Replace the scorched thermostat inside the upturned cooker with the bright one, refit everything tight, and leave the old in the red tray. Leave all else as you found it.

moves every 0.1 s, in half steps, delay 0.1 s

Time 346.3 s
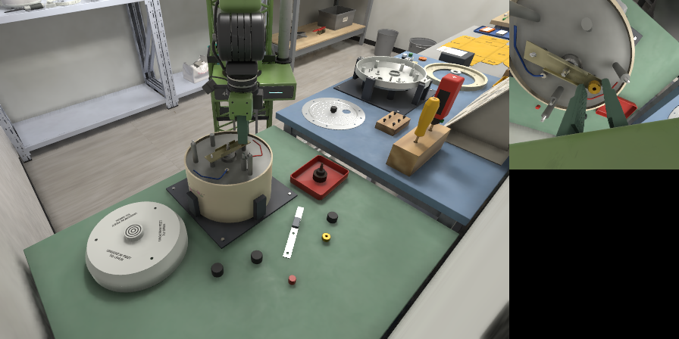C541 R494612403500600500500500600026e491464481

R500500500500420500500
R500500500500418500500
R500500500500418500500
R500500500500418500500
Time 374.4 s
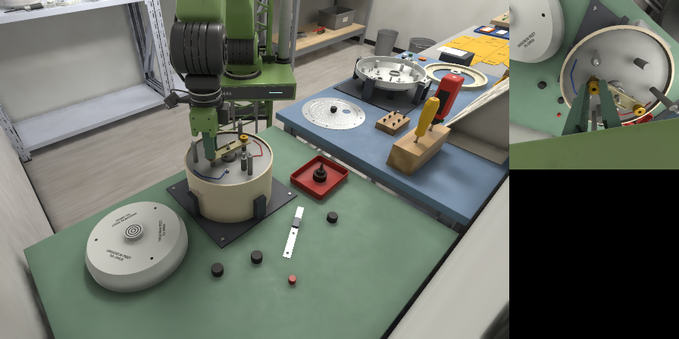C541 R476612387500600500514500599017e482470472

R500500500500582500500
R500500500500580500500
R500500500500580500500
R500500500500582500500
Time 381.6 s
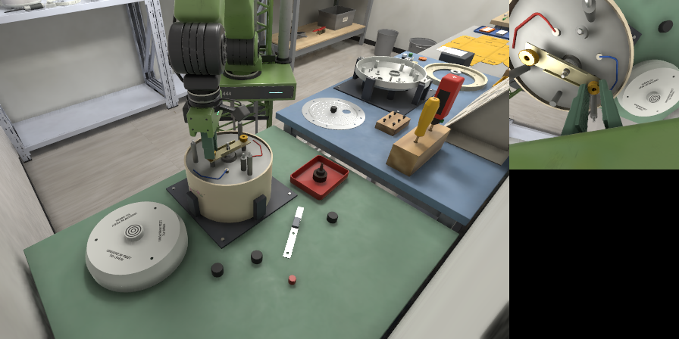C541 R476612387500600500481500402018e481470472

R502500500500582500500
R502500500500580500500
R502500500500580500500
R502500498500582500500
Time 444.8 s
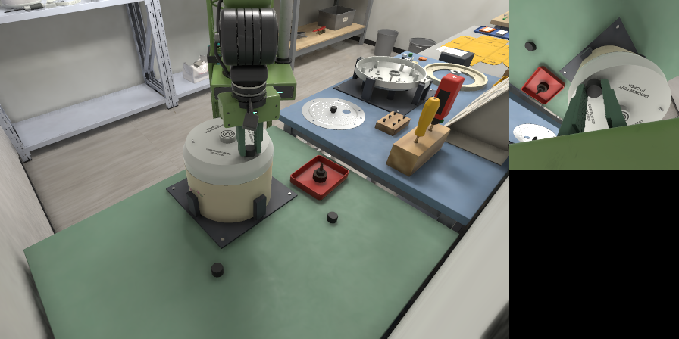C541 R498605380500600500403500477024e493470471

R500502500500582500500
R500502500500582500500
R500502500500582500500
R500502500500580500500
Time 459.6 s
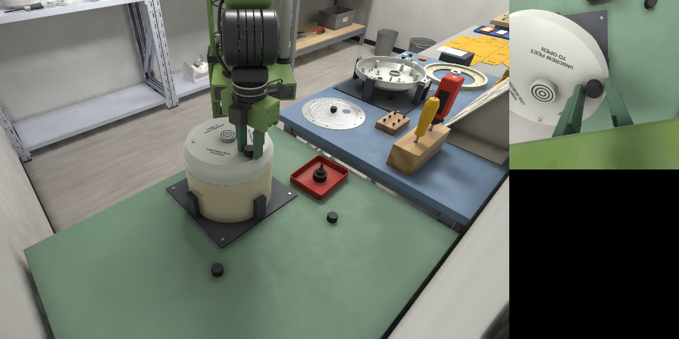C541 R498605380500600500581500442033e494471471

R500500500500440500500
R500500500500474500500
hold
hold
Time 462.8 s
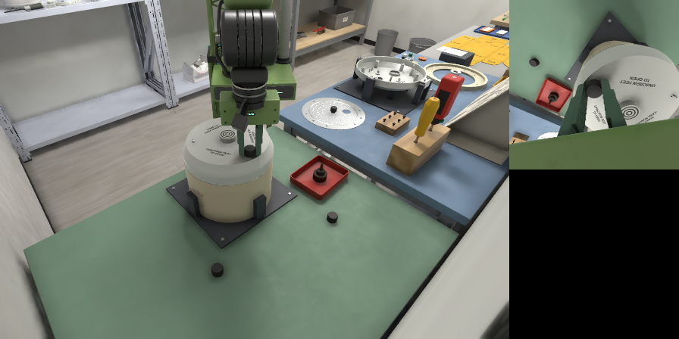C541 R498605380500600500400500502024e493471471

R500500500500582500500
R500500500500582500500
R500500500500580500500
R500500500500580500500
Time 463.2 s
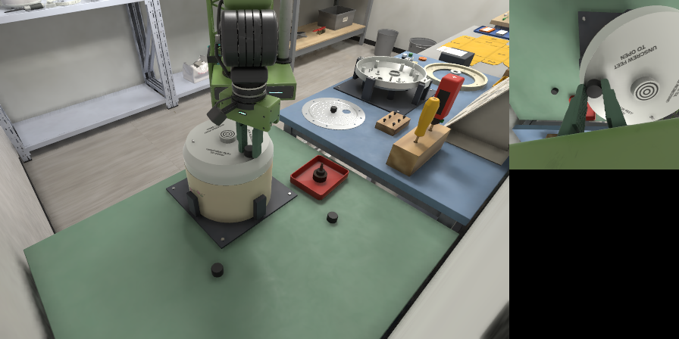C541 R498605380500600500420500560024e493471471

R500500500500582500500
R500500500500582500500
R500500500500580500500
R500500500500580500500
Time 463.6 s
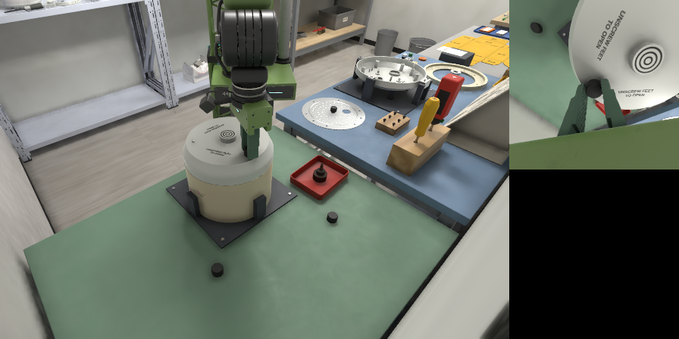C541 R498605380500600500469500595024e493471471

R500500500500582500500
R500500500500582500500
R500500500500582500500
R500500500500580500500
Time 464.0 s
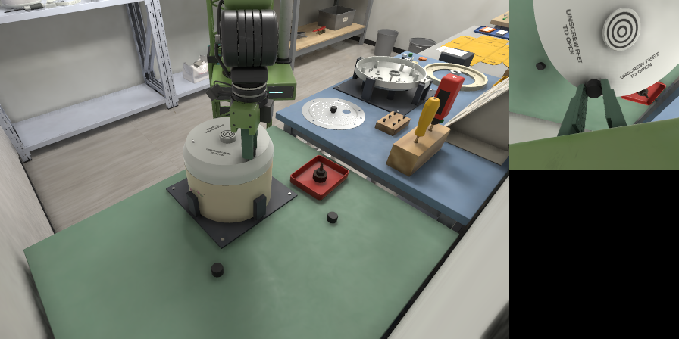C541 R498605380500600500530500595024e493471471

R500500500500580500500
R500500500500582500500
R500500500500582500500
R500500500500580500500
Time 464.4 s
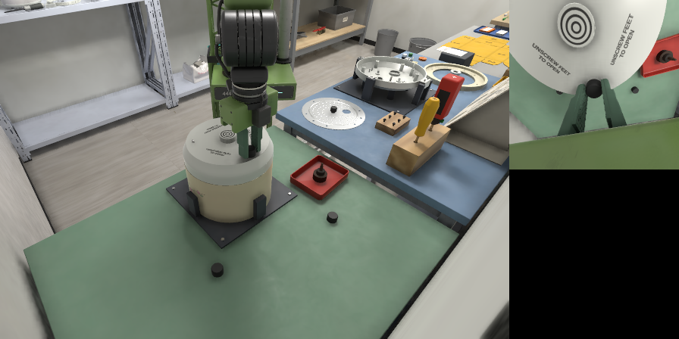C541 R498605380500600500580500560024e493471471

R500500500500560500500
R500500500500528500500
hold
hold
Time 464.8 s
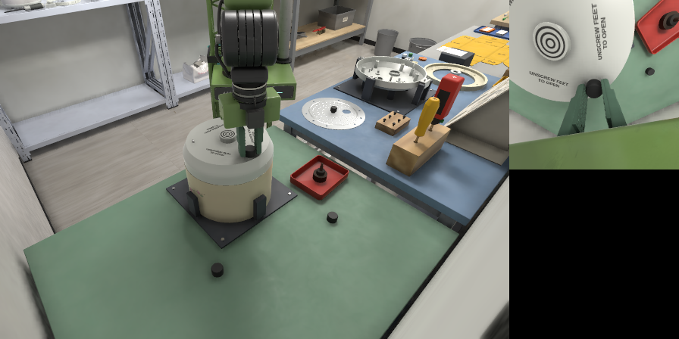C541 R498605380500600500596500529024e494471471

R500500500500488500510
R500500500500472500509
R500500500500448500500
R500500500500428500500
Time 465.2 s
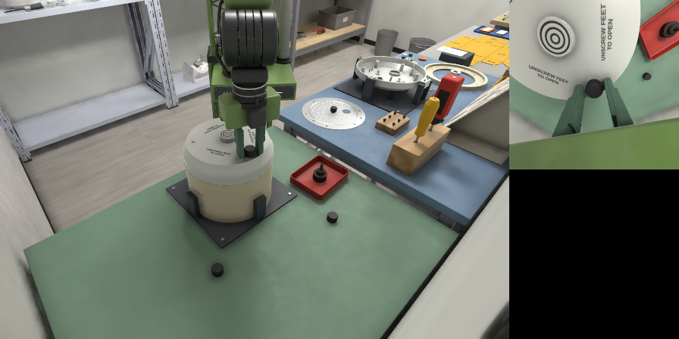C541 R498605380500600500590500543033e494471471

R500500500500420500500
R500500500500418500500
R500500500500418500500
R500500500500418500500
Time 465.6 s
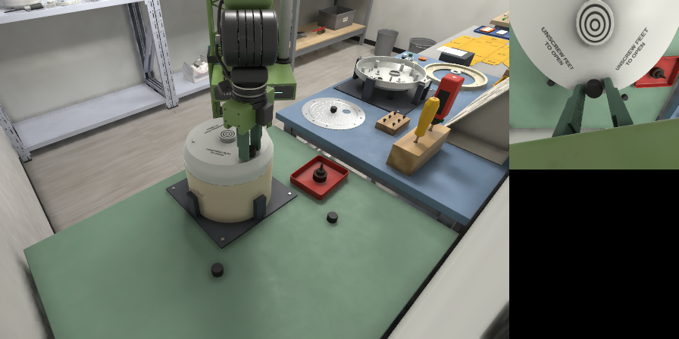C541 R498605380500600500550500587033e494471471

R500500500500418500500
R500500500500418500500
R500500500500418500500
R500500500500418500500
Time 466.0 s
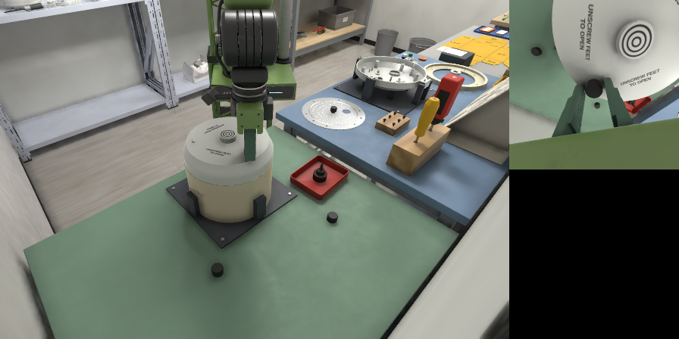C541 R498605380500600500489500599033e493471471

R500500500500418500500
R500500500500418500500
R500500500500418500500
R500500500500418500500
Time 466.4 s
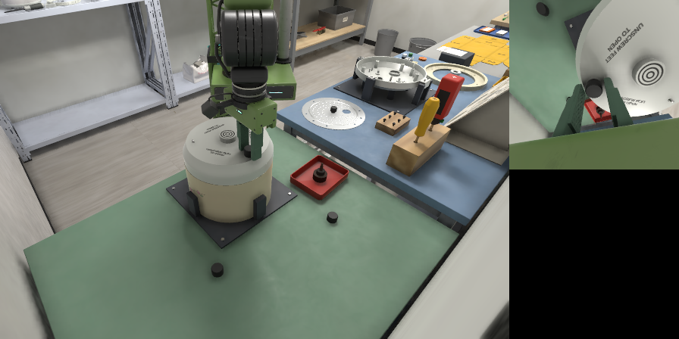C541 R498605380500600500433500574033e493471471

R500500500500418500500
R500500500500418500500
R500500500500418500500
R500500500500418500500
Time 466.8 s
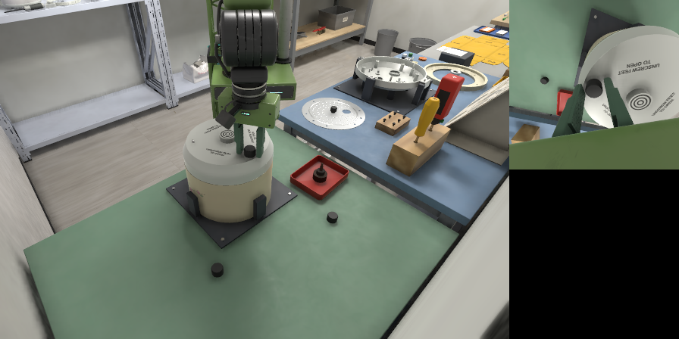C541 R498605380500600500402500521033e493471471

R500500500500418500500
R500500500500418500500
R500500500500418500500
R500500500500418500500
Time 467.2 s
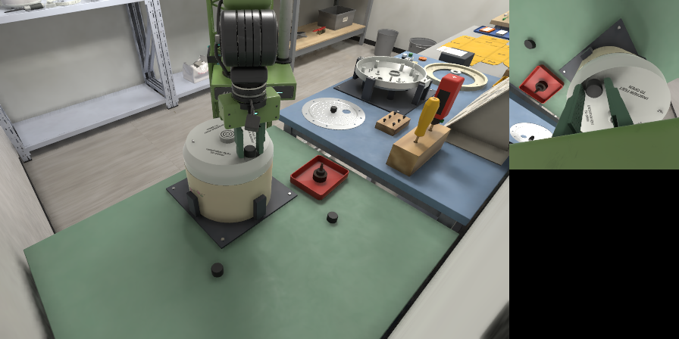C541 R498605380500600500408500460033e493471471

R500500500500418500500
R500500500500418500500
R500500500500418500500
R500500500500418500500
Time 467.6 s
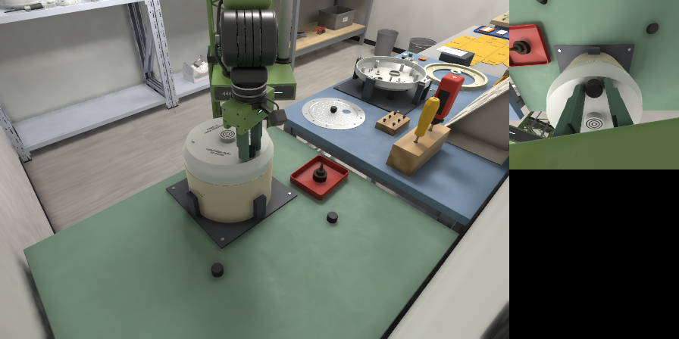C541 R498605380500600500449500414033e493471471

R500500500500418500500
R500500500498418500500
R500500500498418500500
R500500500500418500500
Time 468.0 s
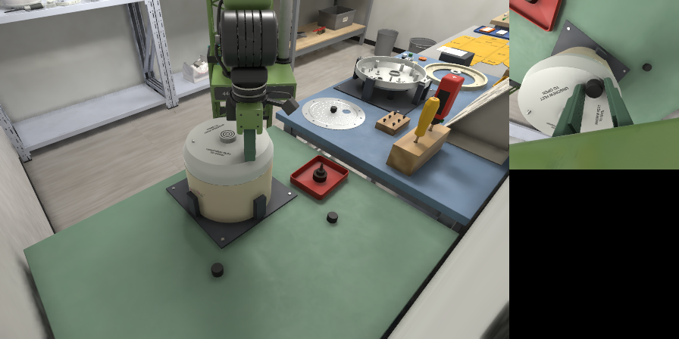C541 R498605380500600500509500400033e493471471

R500500498500418500500
R500500500500418500500
R500500500500418500500
R500500500500418500500
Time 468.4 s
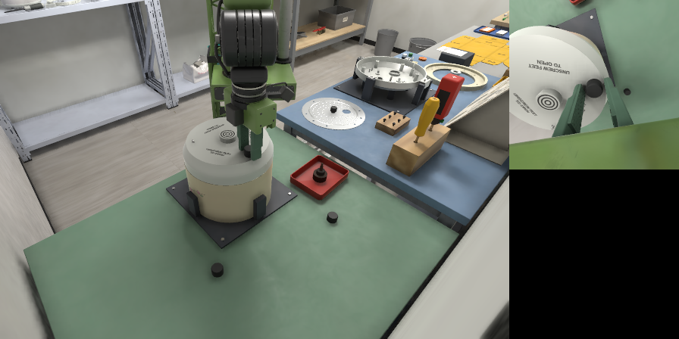C541 R498605380500600500566500425033e493471471

R500500500500418500500
R500498500500418500500
R500500500500440500500
R500500500500474500500
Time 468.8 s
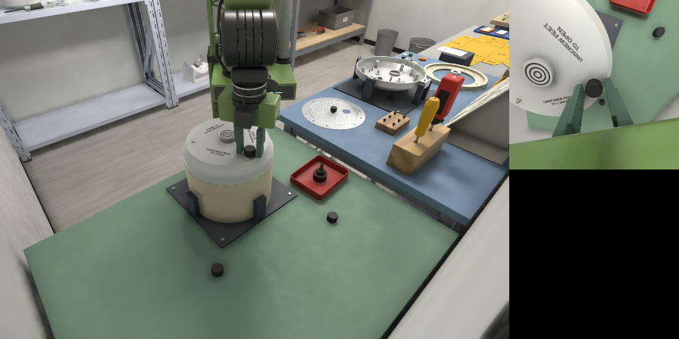C541 R498605380500600500597500475033e493471471

R500500500
hold
R500500500500500500485
hold
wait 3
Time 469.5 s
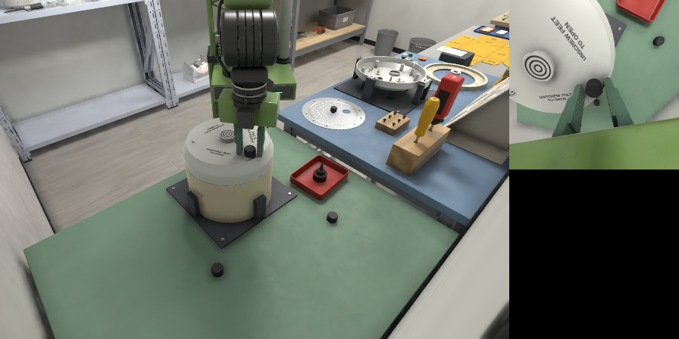C541 R498605380500600500598500481033e493471471

hold
hold
hold
hold
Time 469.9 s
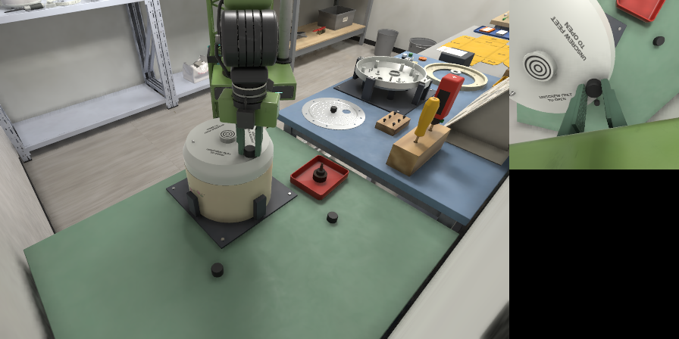C541 R498605380500600500598500481024e493471471

R500500500500522500490
R500500500500556500500
R500500500500576500500
R500500500500580500500
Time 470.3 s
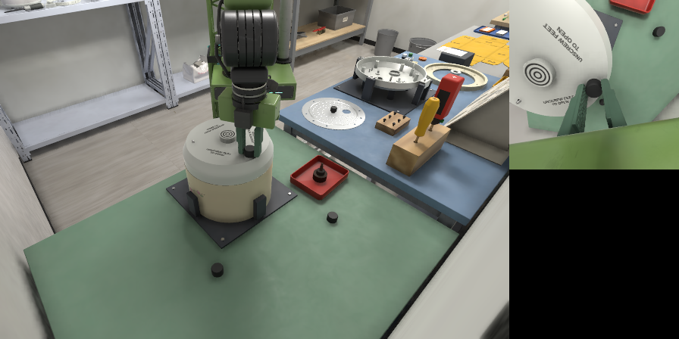C541 R498605380500600500593500462024e493471471

R500500500500580500500
R500500500500582500500
R500500500500582500500
R500500500500580500500
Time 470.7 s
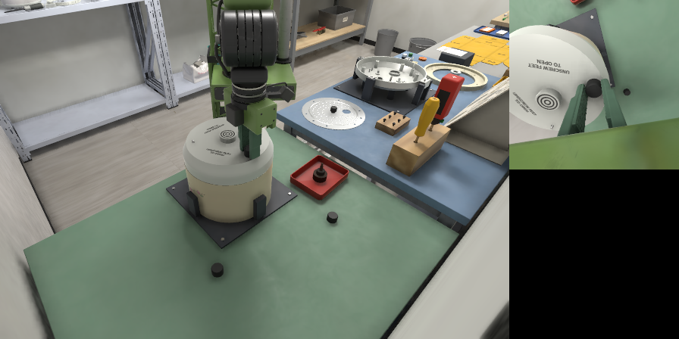C541 R498605380500600500554500416024e493471471

R500500500500580500500
R500500500500582500500
R500500500500582500500
R500500500500582500500
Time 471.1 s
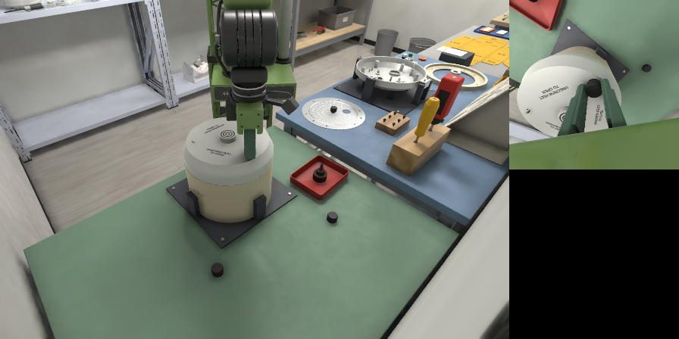C541 R498605380500600500495500400024e493471471

R500500500500580500500
R500500500500580500500
R500500500500582500500
R500500500500582500500
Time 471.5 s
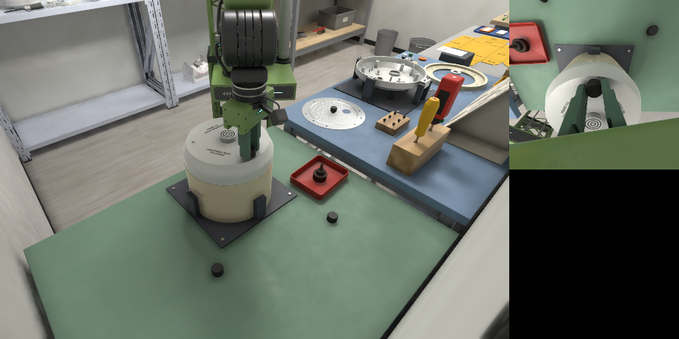C541 R498605380500600500439500421024e493471471

R500500500500582500500
R500500500500580500500
R500500500500580500500
R500500500500582500500
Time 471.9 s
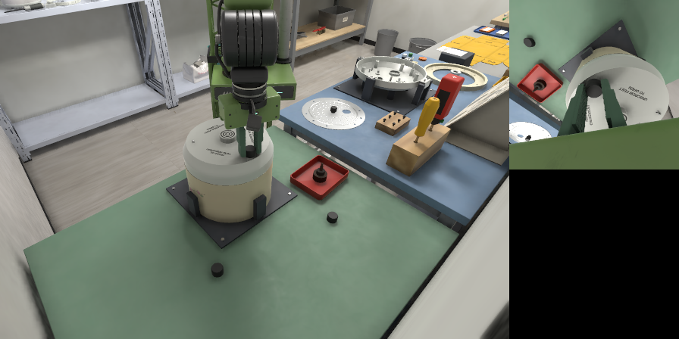C541 R498605380500600500404500471024e493471471

R500500500500582500500
R500500500500582500500
R500500498500580500500
R500500500500580500500
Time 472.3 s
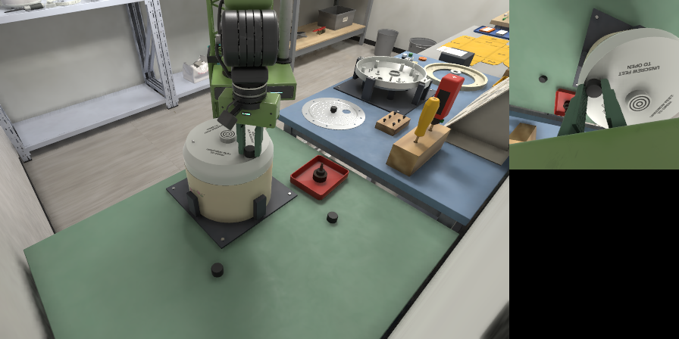C541 R498605380500600500406500533024e494471471

R500500500500582500500
R500500500500582500500
R500500500500582500500
R500500500500582500500
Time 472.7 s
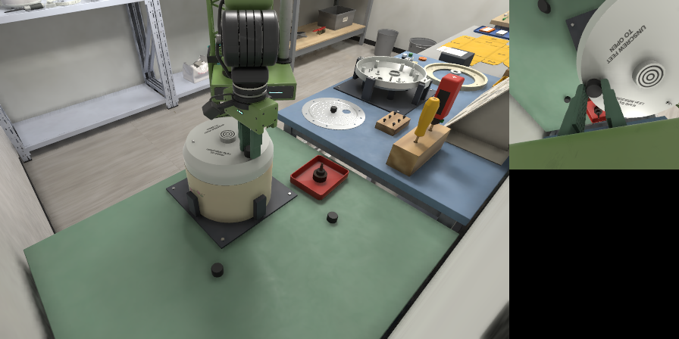C541 R498605380500600500442500581024e494471471

R500500500500580500500
R500500500500580500500
R498500500500582500500
R498500500500582500500
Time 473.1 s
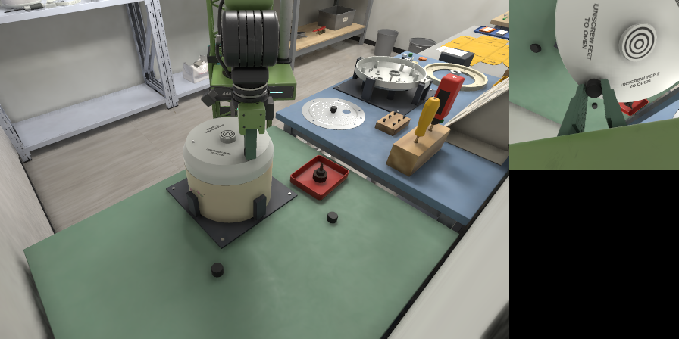C541 R498605380500600500499500600024e494471471

R500500500500580500500
R500500500500580500500
R500500500500582500500
R498500500500582500500
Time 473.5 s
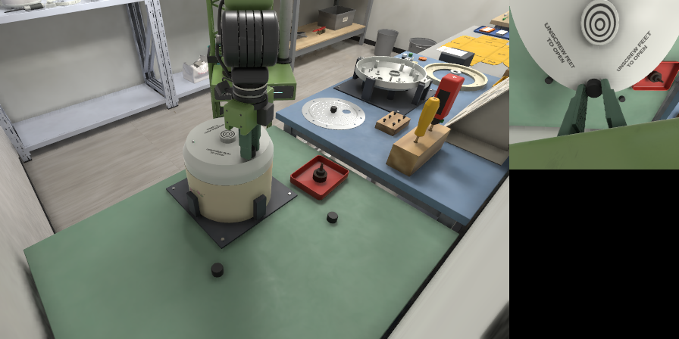C541 R498605380500600500557500582024e494471471

R498500500500582500500
R500500500500574500500
R500500500500544500500
hold
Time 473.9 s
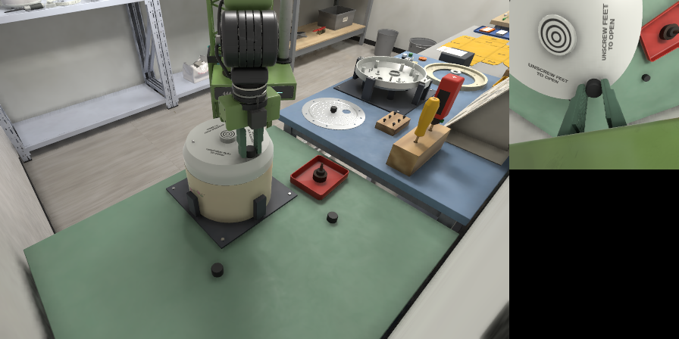C541 R498605380500600500594500535024e494471471

hold
R500500500500498500510
R500500500500488500509
R500500500500474500500
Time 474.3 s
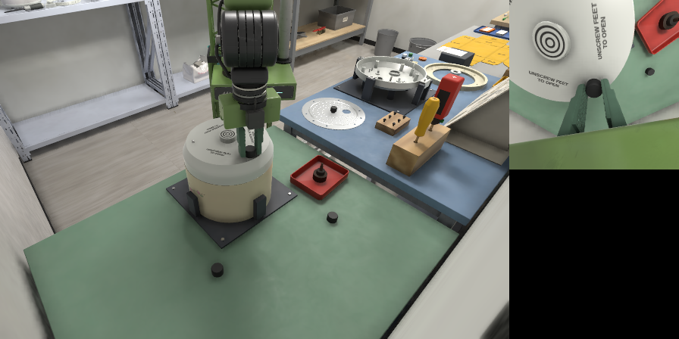C541 R498605380500600500596500530026e494471471

R500498500500450500500
R500498500500430500500
R500500500500420500500
R500500500500418500500
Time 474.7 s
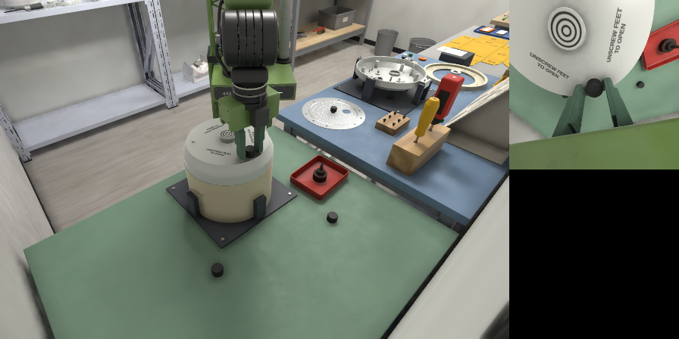C541 R498605380500600500579500561033e494471471

R500500500500420500500
R500500500500420500500
R500500500500418500500
R500500500500418500500
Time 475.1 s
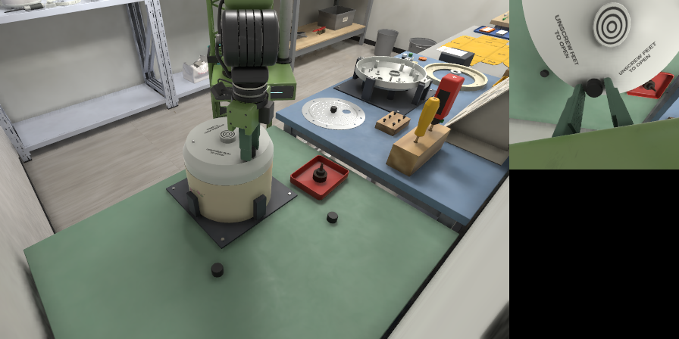C541 R498605380500600500529500596033e494471471

R500500500500420500500
R500500500500420500500
R500500500500420500500
R500500500500418500500
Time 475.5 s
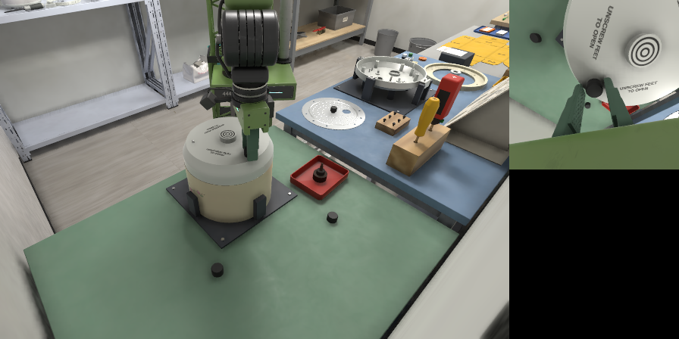C541 R498605380500600500469500595033e494471471

R500502500500418500500
R500500500500420500500
R500500500500420500500
R500500500500420500500
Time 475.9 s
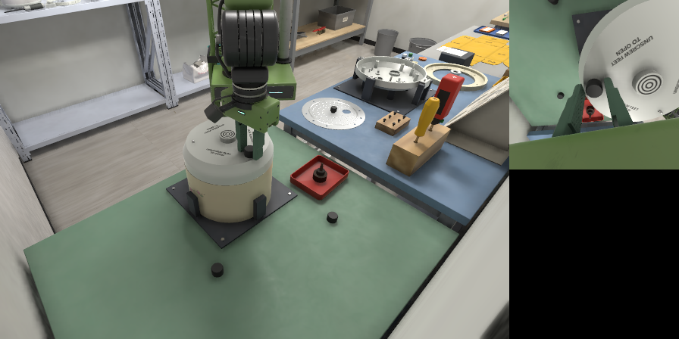C541 R498605380500600500419500559033e494471471

R500500500500418500500
R500500500500418500500
R500500500500420500500
R500500500500420500500
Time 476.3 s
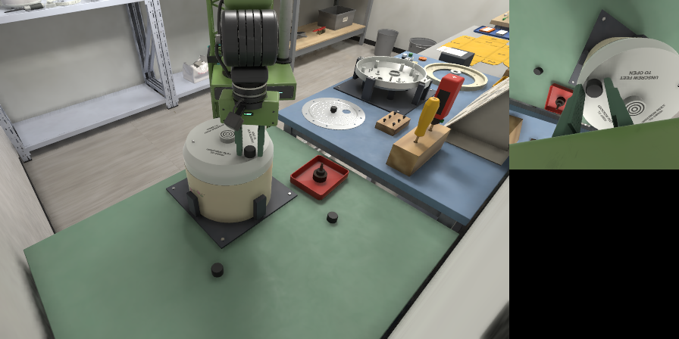C541 R498605380500600500400500502033e494471471

R500500500500418500500
R500500500500418500500
R500500500500420500500
R500500500500426502500
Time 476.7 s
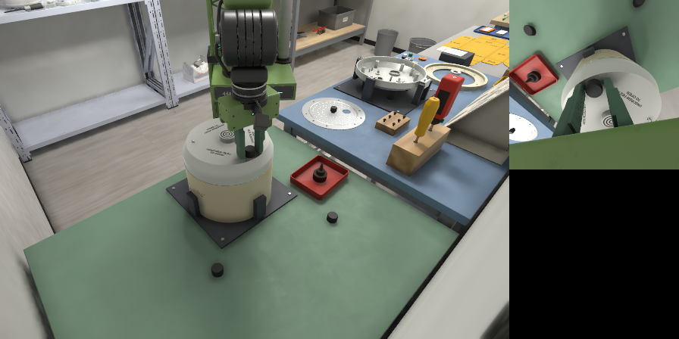C541 R498605380500600500418500443033e493471471

R500500500500454502500
R500500500500484500500
hold
hold
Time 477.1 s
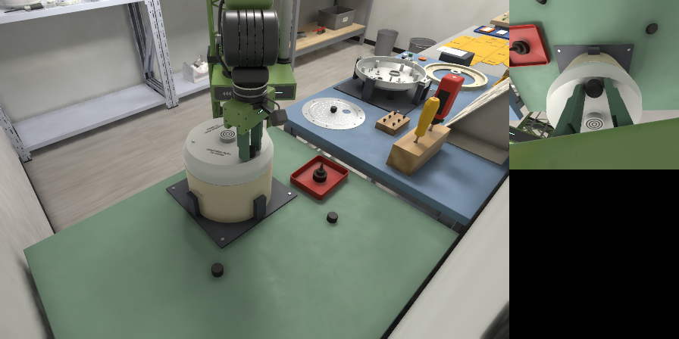C541 R498605380500600500443500418033e494471471

R500500500500500500467
hold
hold
hold
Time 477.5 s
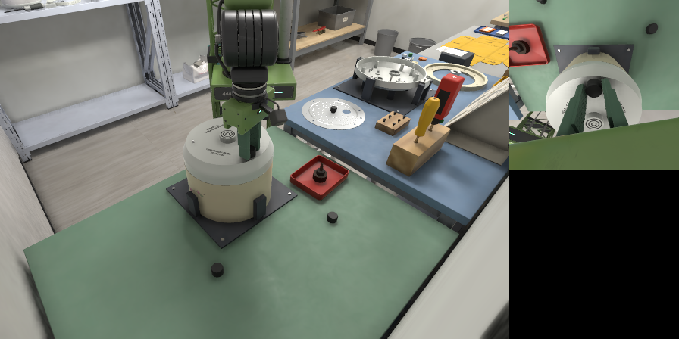C541 R498605380500600500443500418025e493471471

hold
hold
R500500500500506500500
R500500500500534500500
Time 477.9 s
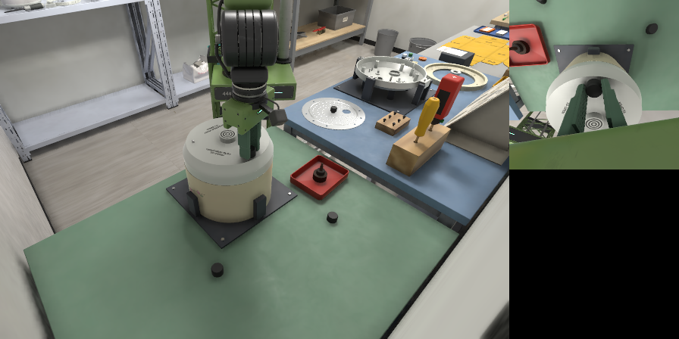C541 R498605380500600500443500418024e493471471

R500500500500564500500
R500500500500578500500
R500500500500580500500
R500500500500576500500
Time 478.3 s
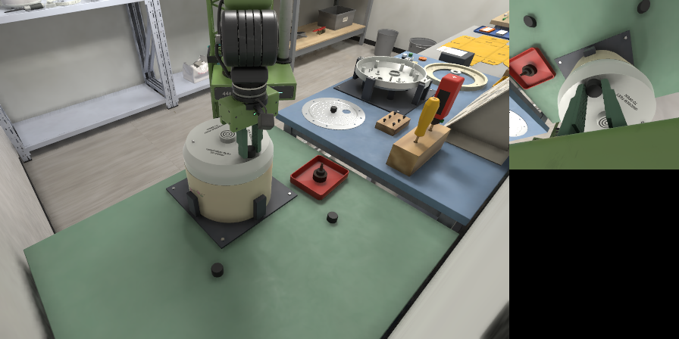C541 R498605380500600500415500447024e494471471

R500500500500558500500
R500500500500538500500
R500500500500528500500
R500500500500526500500
